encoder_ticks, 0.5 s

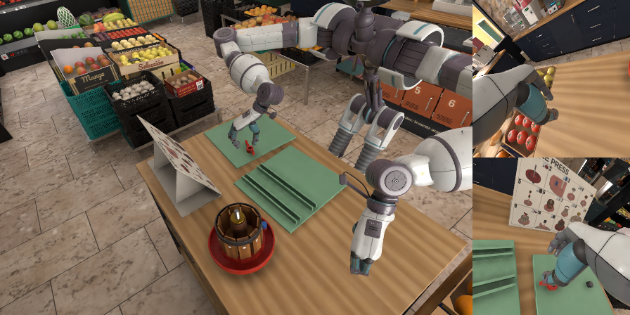R joints 110 44 -99 127 48 -100 117, 619 -128 982, 1 0 -100, 84 -54 1, 52, tips 22 22 153, 34 94 154, 9 94 155. L joints 136 74 -121 105 58 -66 73, 720 534 1043, 0 0 -100, -83 -55 0, 12, tips 21 -35 153, 23 -81 155, 8 -54 92. Torso joints 484. Base. Camera 1136 698 1806, -36 -64 -68, -82 56 -10
3296,2543,921,3494,2597,916,3377,52,22,22,153,34,94,154,9,94,155,3596,2894,671,3240,2713,1300,2874,12,21,-35,153,23,-81,155,8,-54,92,484,0,0,2048

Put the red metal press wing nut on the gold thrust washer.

3251,2620,872,3561,2521,938,3401,52,22,22,153,34,93,155,9,94,154,3595,2892,671,3237,2714,1301,2873,12,21,-35,153,23,-81,155,8,-54,93,484,0,0,2048
